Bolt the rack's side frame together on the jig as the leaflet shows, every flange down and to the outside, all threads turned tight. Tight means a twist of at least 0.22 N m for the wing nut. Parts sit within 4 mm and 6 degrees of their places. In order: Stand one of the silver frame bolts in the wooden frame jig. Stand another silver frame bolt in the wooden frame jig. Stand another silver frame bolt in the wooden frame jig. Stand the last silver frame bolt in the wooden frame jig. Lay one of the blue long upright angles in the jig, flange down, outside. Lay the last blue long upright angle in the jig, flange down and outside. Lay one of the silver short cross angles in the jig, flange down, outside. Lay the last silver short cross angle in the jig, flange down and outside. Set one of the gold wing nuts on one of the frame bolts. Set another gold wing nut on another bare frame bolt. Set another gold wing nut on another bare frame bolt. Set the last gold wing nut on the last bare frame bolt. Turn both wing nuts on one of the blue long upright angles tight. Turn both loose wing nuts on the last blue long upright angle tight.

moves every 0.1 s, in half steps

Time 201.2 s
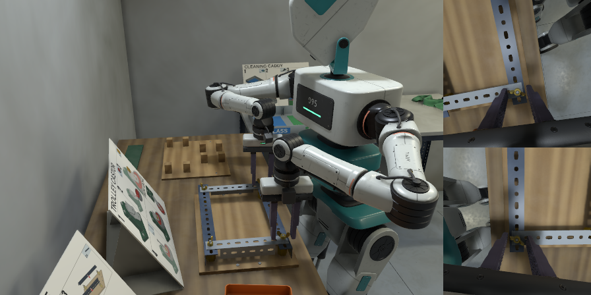C524 R528664546500600500400500495043e491604611 L535664471500600500599500516043e587603417

R500500500500382500500 L500500502500380500500
R500500500500382500500 L500500500500382500500
R500500500500382500500e498486500 L502500500500382500500
R500500500500380500500 L500500500500382500500e502496498
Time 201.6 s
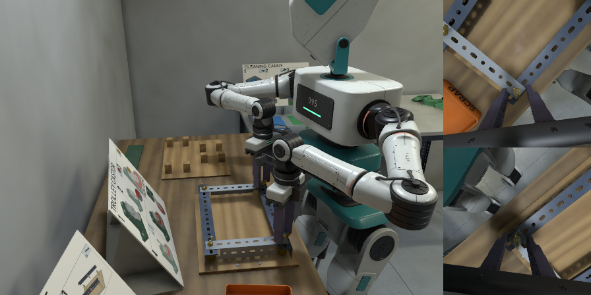C524 R528664546500600500441500419043e491602611 L535664471500600500549500587043e587604417

R500500500500380500500 L500500500502382500500
R500500500500382500500 L500500500502382500500
R500500500500382500500 L500500500500382500500
R500500500500382500500 L500500500500382498500
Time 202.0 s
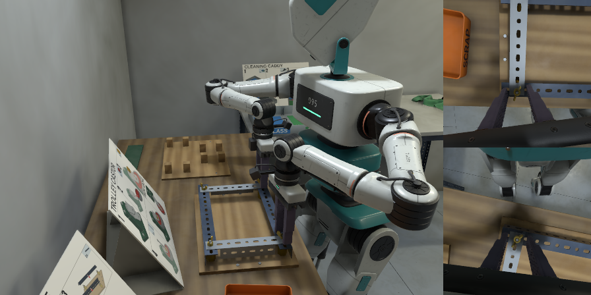C524 R529664546500600500527500404043e491601611 L535664471499600501463499593043e587604417

R498500500500382500500 L500500500500380498500
R498500500500382500500 L500500500500380500500
R500500500500382500500 L500500500500382500500e500498500
R502500500500380500500 L500500500500382500500
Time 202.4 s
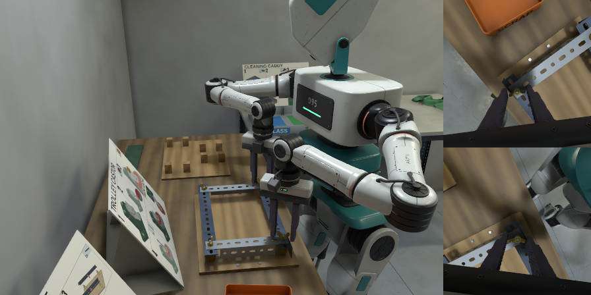C524 R528664546500600500592500460043e491600611 L535664471500600501404500529043e587605417

R500500500500380500500 L500500500500382500500
R500500500500390500460 L500500500500390498460
R500500500500432500460 L500500500500430498460
R500500500500476500460 L500500500500476500460
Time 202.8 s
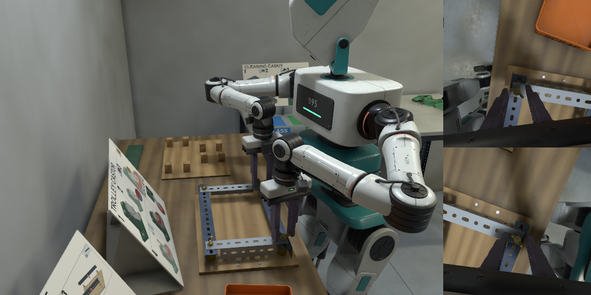C524 R528664546500600500594500533043e491599611 L535664471500600500410500456028e587606417

L500500500500496500472
hold
R500500500498500500476
hold
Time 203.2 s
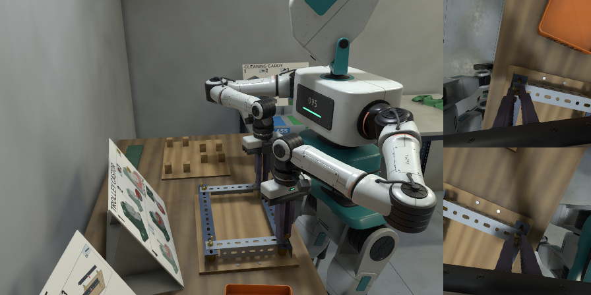C524 R528664546500600500594500534014e491599611 L535664471500600500411500455013e587606417

hold
hold
hold
R498500500502550500500e500492496 L500502500500550500500
R498500500502600500500 L500502500500600502500
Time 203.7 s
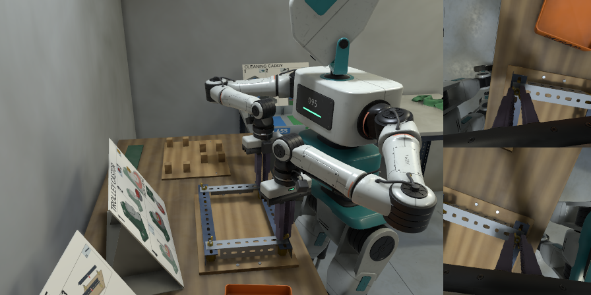C524 R528664546501600500598499520014e491599611 L535664471500600500405500468013e587606417

R498500500500618500500 L500502500500618502500
R498500500500618500500 L500502500500618500500e502492498
R498500500500618500500 L500502500500618500500
R498500500500618500500 L500502500500620500500
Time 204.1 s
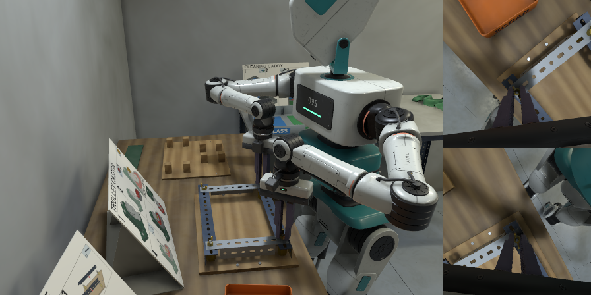C524 R528664546501600500578499437014e491600611 L535664471500600501416500554013e587604417

R498500500500620500500 L500502500500620500500
R498500500502620500500 L500502500500618500500
R498500500502618500500 L500502500500618502500
R498500500500618502500 L500502500500620502500e500490500
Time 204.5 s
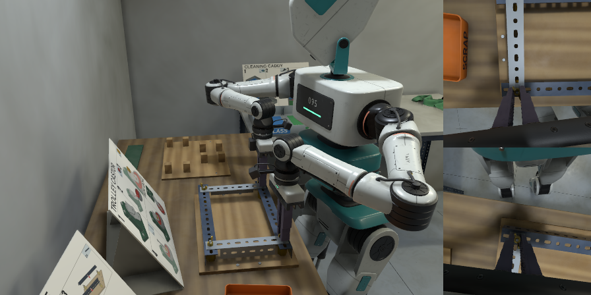C524 R529664546501600500499500400014e491601611 L535664471500600500489500599013e587604417

R498500500500620502500 L498502500500620500500
R498500500500620500500 L498502500500618500500
R498500500500618500500e500502502 L500502500500618500500
R498500500500618500500 L500502500500618502500
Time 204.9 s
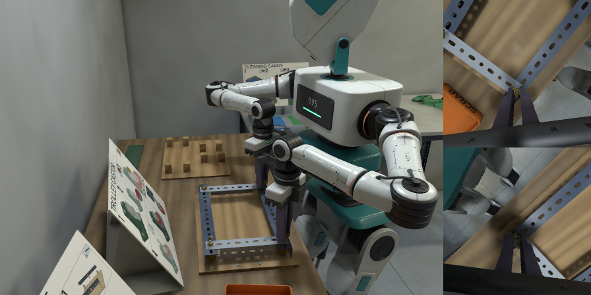C524 R529664546501600500422500438014e491603611 L535664471500600500571500571013e587603417

R498500500502620500500 L500502500500620502500
R498500500502620500500 L498502500500620500500
R498500500500618502500 L498502500500618500500
R498500500500618502500 L500502500500618500500e502492498
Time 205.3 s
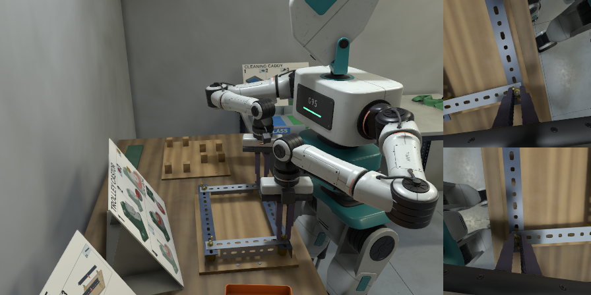C524 R528664546501600500403501523014e491605611 L535664471500600500599500489013e587603417

R498500500502620500500 L500502500500620500500
R498500500502620500500 L500502500500620500500
R500500500500618502500e500502498 L500502500500618500500
R500500500500618502500 L500502500500618500500
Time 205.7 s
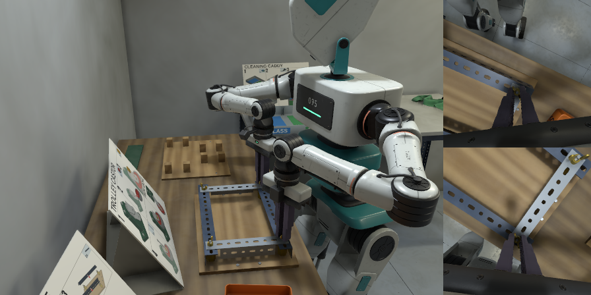C524 R528664546500600500457501590014e492606611 L535664471500600501553501415013e587602417

R498500500502618500500 L500502500500620500500
R498500500502620498500 L500502500500620500500
R500500500500620500500 L500502500500618500500
R500500500500610502529 L500502500500610500529e498492500
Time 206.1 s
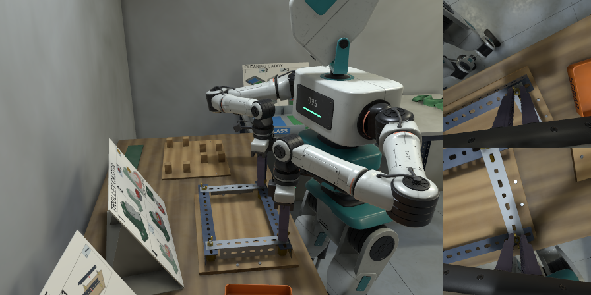C524 R528664546501600499544500590013e492609611 L535664471500600501467501406013e587602417

R500500500502568500500 L500502500500570500500
R498500500500524500500
R500500500500504500500
hold
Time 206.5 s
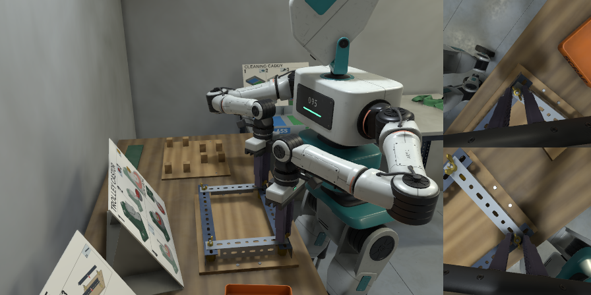C524 R528664546500600500569500572037e492609611 L535664471500600501440501420035e587601417

R500500500
R500500500500492500500 L500498500500492502500
R500500500500450500500 L500498500500450500500
R500500500500406500500 L500500500500406500500
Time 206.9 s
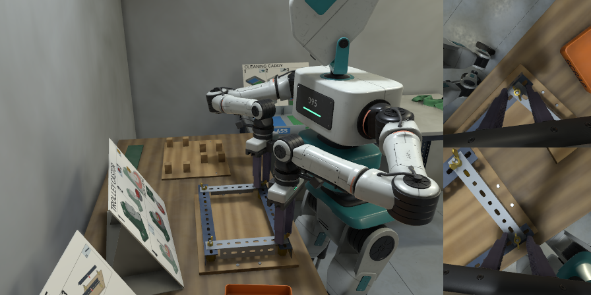C524 R528664546500600500557500582043e492609611 L535664471500600501453501412042e587601417

R500500500500386500500 L498500500500386500500
R500500500500382500500 L500500500500382500500
R500500500498380500500 L500500500500380498500
R500500500498380500500 L500500500500382498500e496498500
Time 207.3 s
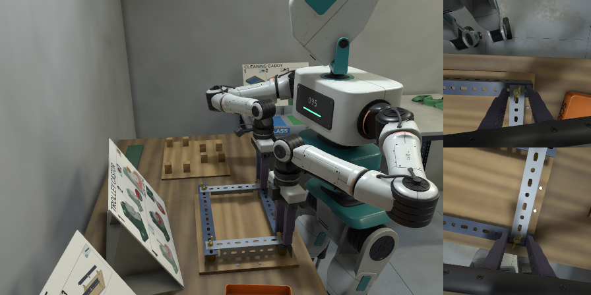C524 R528664546500600500473500596043e492607611 L535664471500600500538500408042e587602417

R500500500500382500500e496482500 L500500502500382500500
R500500500500382500500 L500500500500382500500
R500500500500382500500 L500500500502382500500
R500500500500382500500 L500500500502380500500
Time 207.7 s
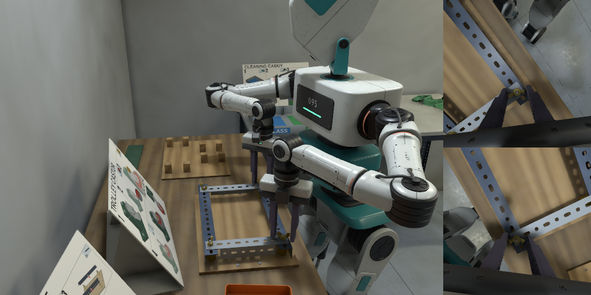C524 R528664546500600500408500539043e491604611 L535664471500600500596500472042e587603417

R500500500500382500500 L500500500500380500500
R500500500500380498500 L500500500500382500500e500496500
R500500500500380498500 L500500500500382500500
R500500500498382500500 L500500500500382500500
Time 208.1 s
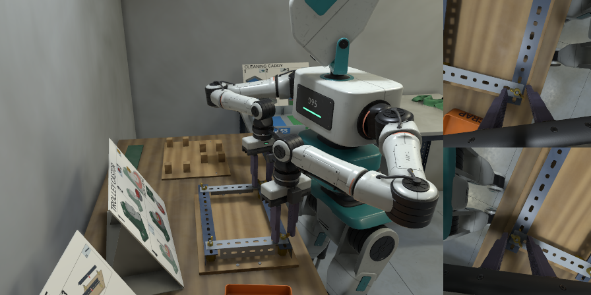C524 R528664546501600500412501452043e491603611 L535664471500600500582500558042e587603417

R500500500498382500500 L500500500500382500500
R500500500500382500500 L500500500500382500500
R500500500500382500500 L500500500500382500500
R500500500500382500500 L500500500500382500500
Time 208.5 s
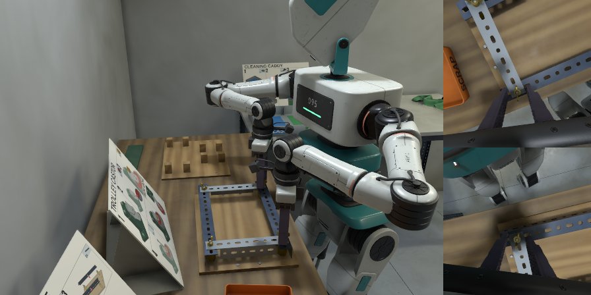C524 R528664546500600500482500402043e491602611 L535664471500600500507500600042e587604417

R500500500500382500500e498486500 L500500500500380500500e500498500
R500500500500380500500 L500500500500380500500
R500500500500380500500 L500500500500382500500
R500500500500382500500 L500500500502382500500
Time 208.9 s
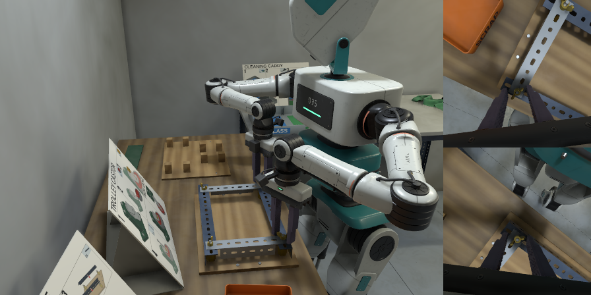C524 R528664546500600500566500425043e491600611 L535664471499600500426500567042e587604417

R500500500500382500500 L500500500502382500500
R500500500500382500500 L500500500500382498500
R500500500498382500500 L500500500500382498500e496496500
R500500500498390500460 L500500500500390500460
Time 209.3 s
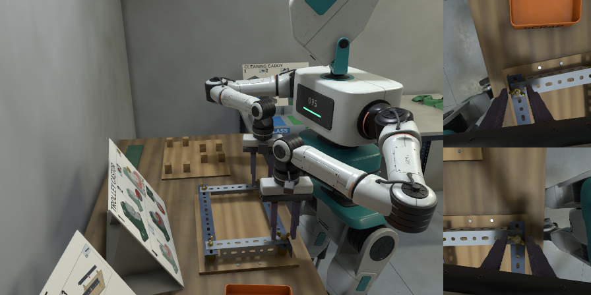C524 R528664546501600500600499504043e491599611 L535664471500600501401500485042e587605417

R500500500500430500460 L500500500500430500460
R500500500500476500460 L500500500500474500460
L500500500500496500466
R500500500500500500470
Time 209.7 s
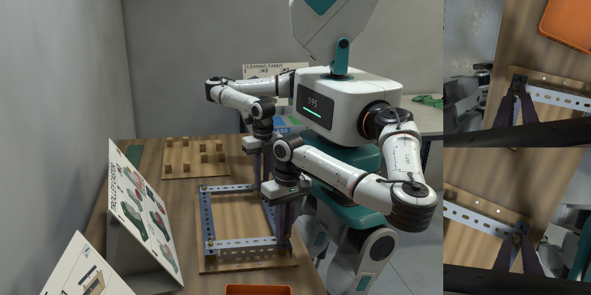C524 R529664546501600499594500534014e491599612 L535664471499600500411500455014e587605417

hold
hold
hold
R498500500500550502500 L500502500500550500500
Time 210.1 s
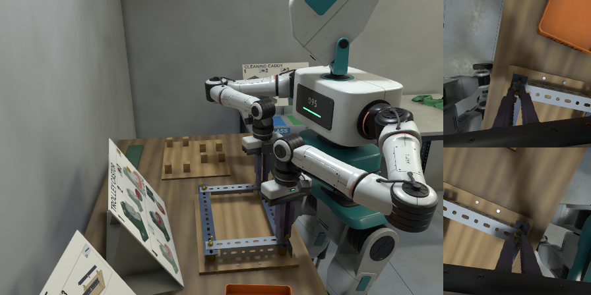C524 R529664546501600500595499530014e491599611 L535664471499600500409499459013e587605417

R498500500500600500500 L500502500500600500500
R498500500500618500500e500500502 L500502500500618500500
R498500500502618500500 L500502500498618500500
R500500500502618500500 L500502500500618500500
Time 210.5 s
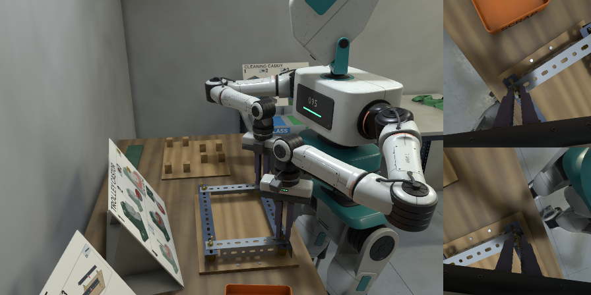C524 R528664546501600500584500446014e491599611 L535664471500600500410500544013e587605417

R500500500500620500500 L500502500500620500500
R500500500500620500500 L500502500500620500500
R498500500500618500500 L500502500500618502500e500490500
R498500500500618500500 L498502500500618502500
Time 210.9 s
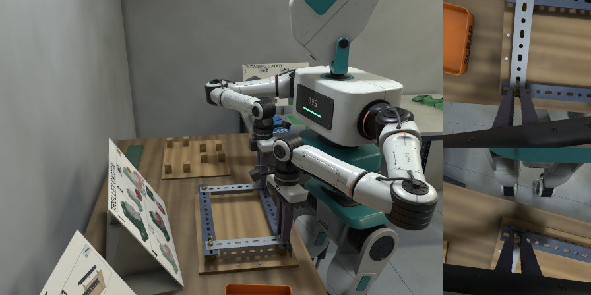C524 R528664546500600500511500401014e491601611 L535664471500600500478500598013e587604417

R500500500500618500500 L498502500500618500500
R500500500500620500500e500502500 L498502500500620500500
R500500500500620500500 L498502500500620502500
R500500500500618500500 L498502500500618502500
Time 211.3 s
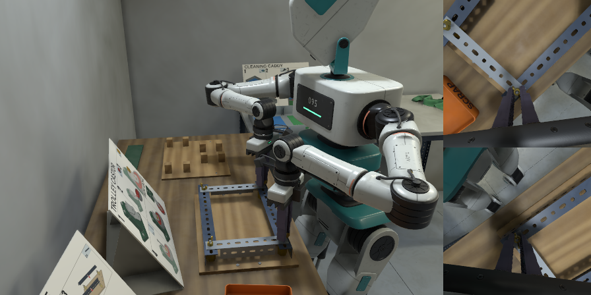C524 R528664546500600500429500430014e491602611 L535664471500600500563500578013e587603417

R500500500500618498500 L498502500500618500500
R498500500500618498500 L498502500500620500500
R498500500500620500500 L498502500500620502500
R498500500500620502500e500502498 L498502500500618502500e504490498
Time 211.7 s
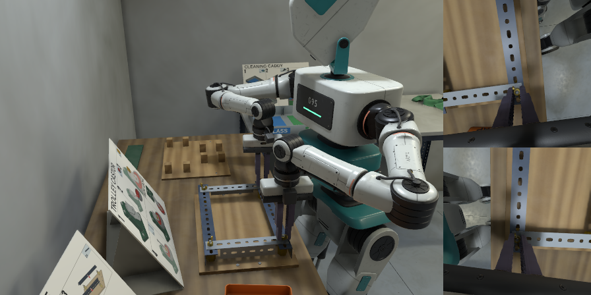C524 R529664546501600500401501512013e491605612 L535664471500600500600500500013e587603417

R498500500500618500500 L500502502500618500500
R498500500500618500500 L500502502500618500500
R498500500502620500500 L500502502500620500500
R498500500502620500500 L500502502500620500500
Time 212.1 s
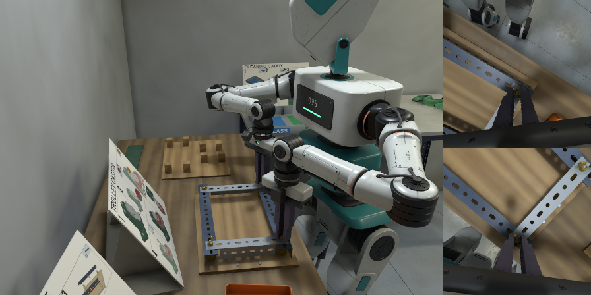C524 R529664546501600500447501585013e492606611 L535664471499600500562500422013e587602417

R498500500502618502500 L500502500500620500500
R498500500500618502500 L500502500500618500500
R498500500500618502500e500504500 L500502500500618500500e500492500
R498500500500620500500 L500502500500618500500
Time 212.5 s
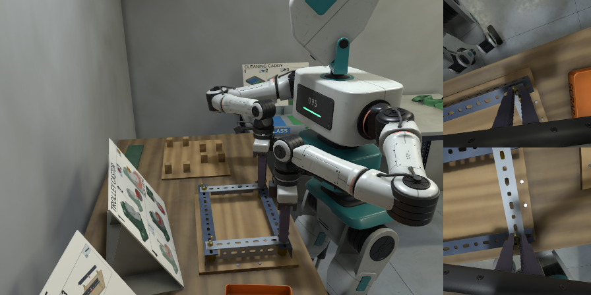C524 R529664546500600499533500594014e492608611 L535664471500600500478500402013e587601417

R498500500502612500529 L500502500500610500529
R498500500502570500500 L500502500500570500500
L500502500500526500500
hold
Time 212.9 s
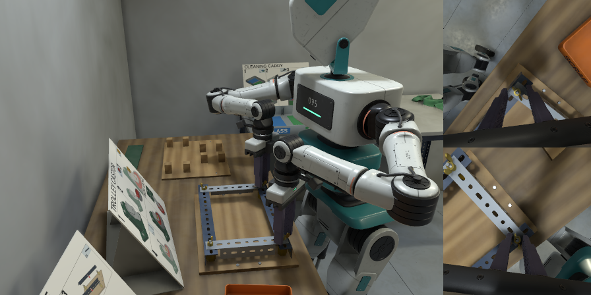C524 R528664546501600500569500572035e492610611 L535665471500600501440500420042e587601417

hold
hold
R502500500500492500500 L500498500500492500500
R502500500500450500500 L500498500500450500500
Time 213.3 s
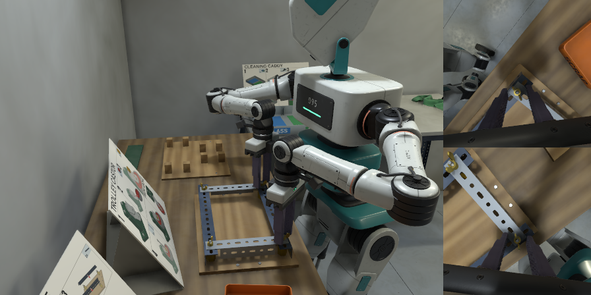C524 R528664546501600500564500577043e492609611 L535665471500600501446500416042e587601417

R500500500500406500500 L500500500500406500500
R500500500498386500500 L500500500500386500500
R500500500498382500500 L500500500500382498500e496496500
R500500500500380500500 L500500500500380498500
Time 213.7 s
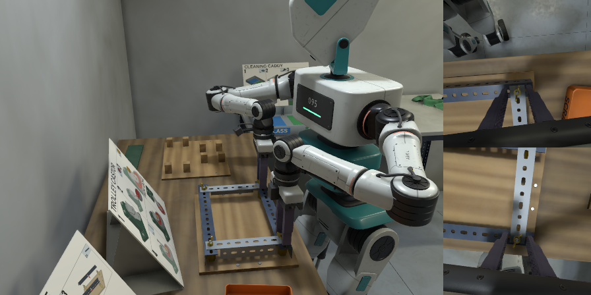C524 R528664546500600500484500599043e492608611 L535665471500600500527500404042e587601417

R500500500500380500500 L498500500500380500500
R500500500498382500500 L500500500500382500500
R500500500498382500500e498484502 L500500500502382500500
R500500500500382500500 L500500500502382500500
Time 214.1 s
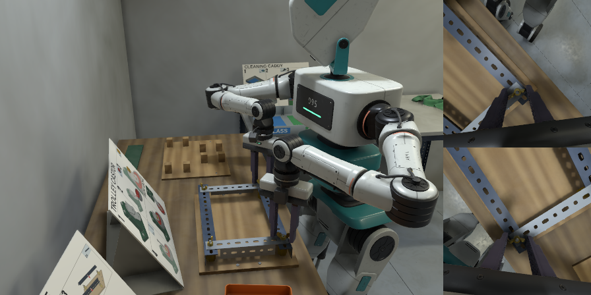C524 R528664546500600500413500549043e491605611 L535665471500600500592500461042e587602417

R500500500500382500500 L500500500500382500500
R500500500500382500500 L500500500500380500500
R500500500500382500500 L500500502500380500500e500498500
R500500500500382500500 L502500500500382500500
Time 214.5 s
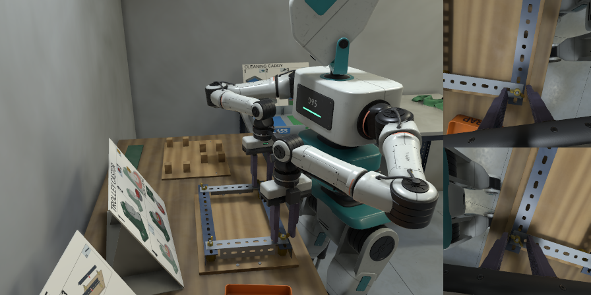C524 R528664546500600500407500463043e491603611 L535664471500600500588500548042e587603417

R500500500500382500500 L500500500500382500500
R500500500500380500500 L500500500500382500500
R500500500500380498500 L500500500500382500500
R500500500500382498500 L500500500500382500500
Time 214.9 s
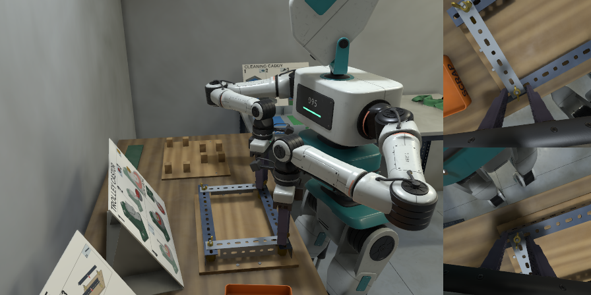C524 R528664546501600500471500404043e491602611 L535664471500600500518500598042e587604417

R500500500498382500500 L500500500500382500500e502496498
R500500500498382500500 L500502500500380500500
R500500500500382500500 L500500500500380500500
R498500500500382500500 L500500500502382500500
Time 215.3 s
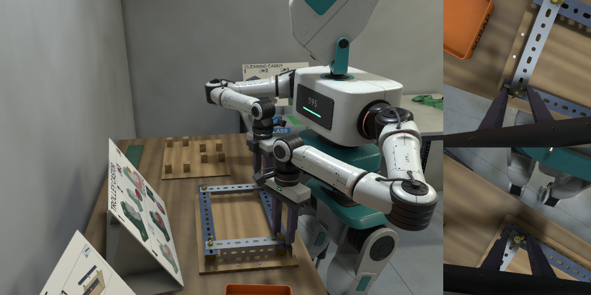C524 R528664546501600500557499418043e491601612 L535664471500600500434500575042e587604417

R500500500500380500500e498488500 L500500500500382500500
R500500500500380502500 L500500500500382500500
R500500500500382502500 L498500500500382500500
R500500500500382500500 L500500500500382498500
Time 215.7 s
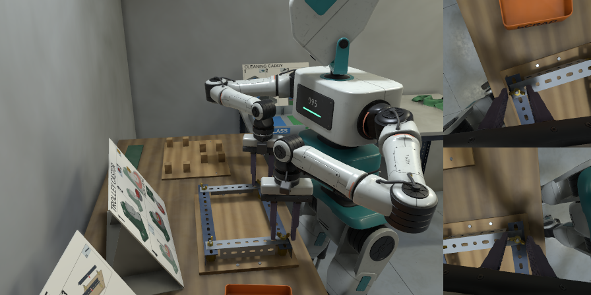C524 R528664546500600500600500493043e491599611 L535665471499600500400499496042e587606417

R500500500500390500460 L500500500500390498460e496496500
R500500500500432500460 L500500500500430500460
R500500500500476500460 L500500500500474500460
L500500500500496500464
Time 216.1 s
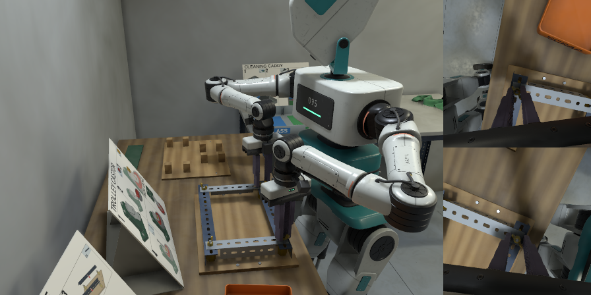C524 R528664546501600500594499534016e491598611 L535664471500600500411500455014e587605417

R498500500500500500472
hold
hold
hold
R500500500500550500500 L500500500500550500500
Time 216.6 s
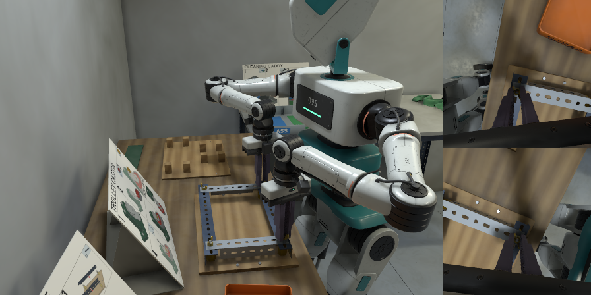C524 R528664546501600500595499530014e491598611 L535664471500600500409500459013e587605417

R500500500500600500500 L500500500500600500500
R500500500500618500500 L500500500500618500500
R498500500500618500500e500498502 L500502500500618500500
R498500500500618500500 L500502500500618502500
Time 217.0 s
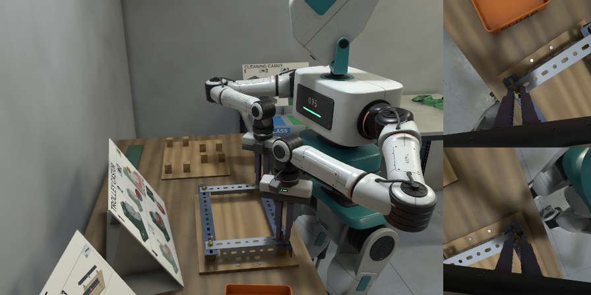C524 R529665546501600499584499446014e491599612 L535665471500600500410500544013e587605417

R498500500502618500500 L500500500500620502500
R498500500502620500500 L498502500500620500500
R498500500500620500500 L498502500500618500500e500492498
R498500500500618500500 L498502500500618502500
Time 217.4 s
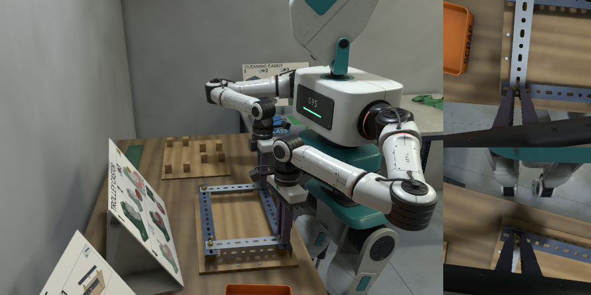C524 R529665546501600499510499401014e491601611 L535665471500600500478500598013e587604417

R498500500500618500500 L498502500500620502500
R498500500502620500500 L498502500500620500500
R498500500502620500500 L498502500500618500500
R498500500500618500500 L498500500500618502500
